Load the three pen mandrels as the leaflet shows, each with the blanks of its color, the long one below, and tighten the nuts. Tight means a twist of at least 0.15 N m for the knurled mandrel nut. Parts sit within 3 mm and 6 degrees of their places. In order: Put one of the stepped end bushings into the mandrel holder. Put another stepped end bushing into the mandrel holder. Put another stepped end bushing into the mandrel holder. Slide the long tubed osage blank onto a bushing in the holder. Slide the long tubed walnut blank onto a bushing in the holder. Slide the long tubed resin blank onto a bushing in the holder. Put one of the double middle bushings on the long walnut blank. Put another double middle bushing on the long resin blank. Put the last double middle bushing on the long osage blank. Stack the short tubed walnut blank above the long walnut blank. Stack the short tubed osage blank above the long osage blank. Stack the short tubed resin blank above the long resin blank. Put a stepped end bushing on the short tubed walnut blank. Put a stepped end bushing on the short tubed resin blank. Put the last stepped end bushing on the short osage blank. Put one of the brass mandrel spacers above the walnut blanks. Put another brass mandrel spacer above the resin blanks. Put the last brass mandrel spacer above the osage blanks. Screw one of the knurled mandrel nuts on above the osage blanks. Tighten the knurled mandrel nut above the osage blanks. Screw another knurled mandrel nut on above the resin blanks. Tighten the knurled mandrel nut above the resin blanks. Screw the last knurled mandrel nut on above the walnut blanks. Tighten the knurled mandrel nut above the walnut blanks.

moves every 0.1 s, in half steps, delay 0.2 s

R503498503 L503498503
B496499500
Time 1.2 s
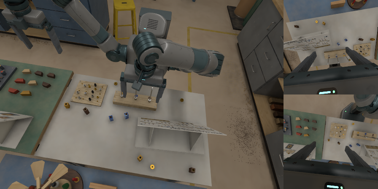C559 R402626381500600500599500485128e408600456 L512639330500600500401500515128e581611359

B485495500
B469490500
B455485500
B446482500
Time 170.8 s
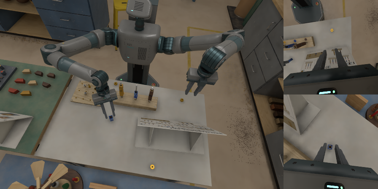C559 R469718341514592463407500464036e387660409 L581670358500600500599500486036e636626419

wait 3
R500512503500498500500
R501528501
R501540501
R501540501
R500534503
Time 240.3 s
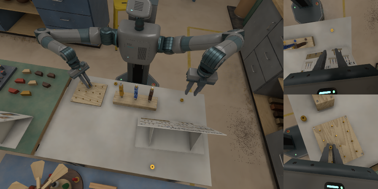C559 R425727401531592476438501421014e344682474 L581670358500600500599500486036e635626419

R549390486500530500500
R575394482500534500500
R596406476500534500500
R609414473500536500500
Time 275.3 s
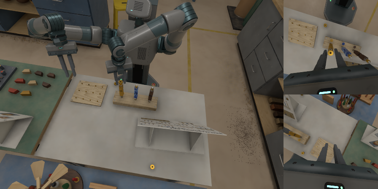C559 R418669378508592462402500480025e358651451 L484682380500600501589499546033e556596421

L504498502500400500500
hold
hold
hold
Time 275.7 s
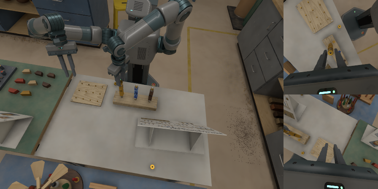C559 R418669378508592462402500480025e358651451 L484682380500600500538500593033e552594427

hold
hold
L503500503500544500467e539528436
L501500501500588500500e560548402
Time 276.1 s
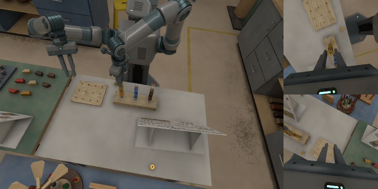C559 R418669378508592462402500480025e358651451 L484682380500600500535500594033e552593427

L503500503500624500500
L503500503501638501500
L503500503501644501500
L503500503501646501500
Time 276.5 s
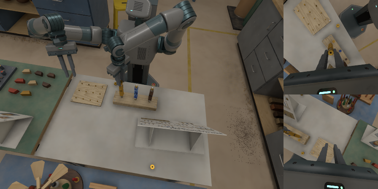C559 R418669378508592462402500480025e358651451 L484682379501600500572500569024e561600414

L503500503503646500500
L503500503503644500500e521556433
L503500503503644500500
L503500503503644500500
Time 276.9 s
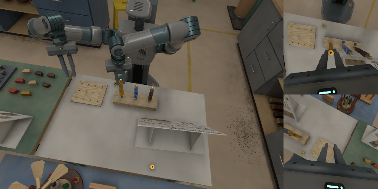C559 R418669378508592462402500480025e358651451 L484682379501600499599499488024e566609402

L503500503503644500500
L503500503501644499500e504554451
L503500503501642499500e501544462
L503500503501642501500
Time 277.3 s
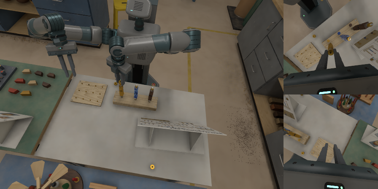C559 R418669378508592462402500480025e358651451 L484682379501600500561499421024e568617394

L503500503501640499500
L503500503501642499500e497554460
L503500503501642499500
L503500503503644500500
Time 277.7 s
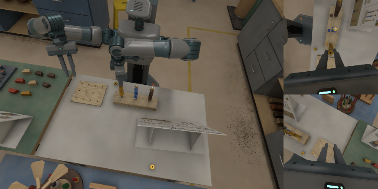C559 R418669378508592462402500480025e358651451 L484682379500600499498499400024e568624388

L503500503503644500500e489554464
L503500503501644499500
L503500503501644499500
L503500503501644499500
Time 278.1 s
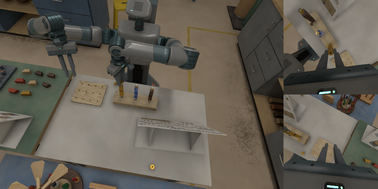C559 R418669378508592462402500480025e358651451 L484682379500600499421500438024e567632383

L503500503501644499500e482552473
L503500503501644499500
L503500503501642499500
L503500503501638499500e484538482
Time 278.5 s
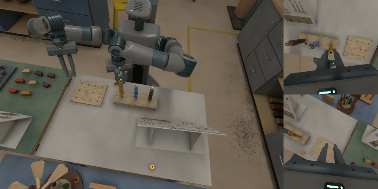C559 R418669378508592462402500480025e358651451 L484682379500600499400500503024e565640378

L503500503501604499500
L503500503500562500500e495506497
L503500503500526500500
hold
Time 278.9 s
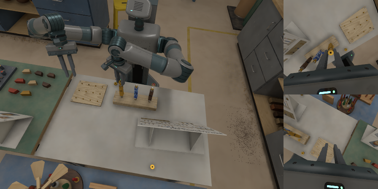C559 R418669378508592462402500480025e358651451 L484682379500600500427500568024e563645376

hold
hold
L503500503500456500515e508474512
L503500503500412500509
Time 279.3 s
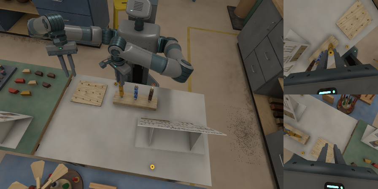C559 R418669378508592462402500480025e358651451 L484682379500600500429500571024e564644376

L503500503500374500500
L503498503500360500500e514452525
L503498503499356501500
L503496500499356501500
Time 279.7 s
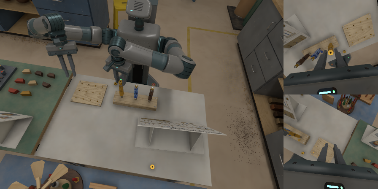C559 R418669378508592462402500480025e358651451 L484682380501600500401501514033e566638380

L504496502499356501500e511452530
L503498500499358501500
L501498501499358501500e506450534
L501498501499356501500
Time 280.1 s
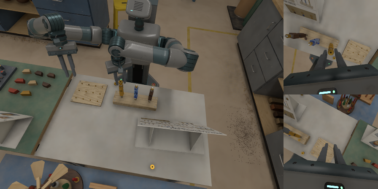C559 R418669378508592462402500480025e358651451 L484682380501600500420500440033e567629385

L503498503500356503500e502448538
L503498503500356503500
L504498502499356501500
L503496500500356500500e493450544
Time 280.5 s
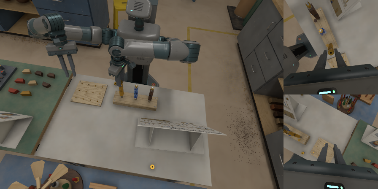C559 R418669378508592462402500480025e358651451 L484682380500600500487500401033e568621391

L503498500500356500500
L501496501499358501500
L503498503499358501500e484448554
L503498503499358501500
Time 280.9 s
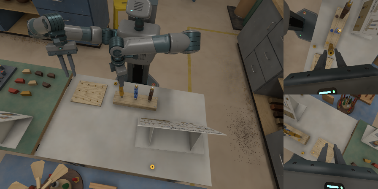C559 R418669378508592462402500480025e358651451 L484682380501600500561500421033e567613398

L503498503499356501500
L503498500499356501500
L503498500500356500500e466452565
L503498500500356500500
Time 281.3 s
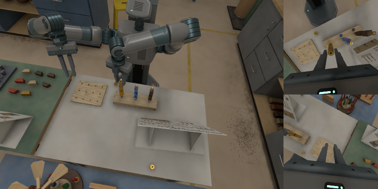C559 R418669378508592462402500480025e358651451 L484682380500600500597500477033e564605407

L503496500500356500500
L501496501497358500500
L503498503497360500500
L504498502497366500500
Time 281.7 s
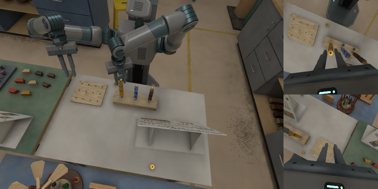C559 R418669378508592462402500480025e358651451 L484682380500600500579500561033e558597418

L504498502500400500500e465484539
L503498500500442500500
L503498500
hold
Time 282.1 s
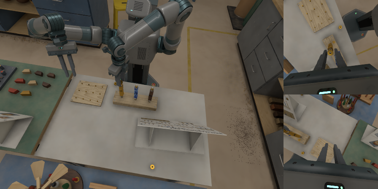C559 R418669378508592462402500480025e358651451 L484682380500600500539500592033e553593427

hold
hold
L501498504500542500467e539530439
L503500503500584500500e560548404
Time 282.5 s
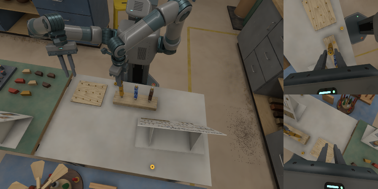C559 R418669378508592462402500480025e358651451 L484682380500600500536500593033e552593427

L503500500501620501500
L504500502501632501500
L504500502501636501500
L504500502501638501500
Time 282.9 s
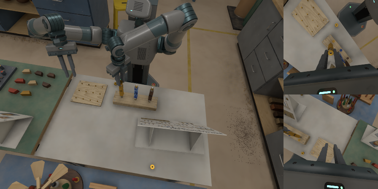C559 R418669378508592462402500480025e358651451 L484682380501600500578500563024e561600414

L504500502503638500500
L503500503503638500500e518554436
L503500503501638499500
L503500503500638500500
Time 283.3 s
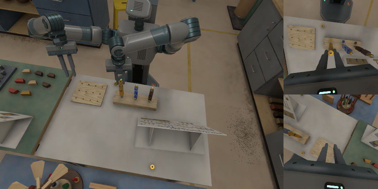C559 R418669378508592462402500480025e358651451 L484682380500600500599500483024e566608403

L503500503500638500500
L503500503501638499500e505556448
L503500503501636499500e501546459
L503500503501634499500e499540466
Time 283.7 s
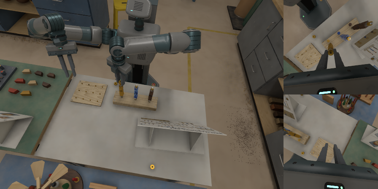C559 R418669378508592462402500480025e358651451 L484682380500600499568499426024e568616395

L503500503501634499500
L503500503501634499500
L503500503501636499500e495552461
L501500504503636500500
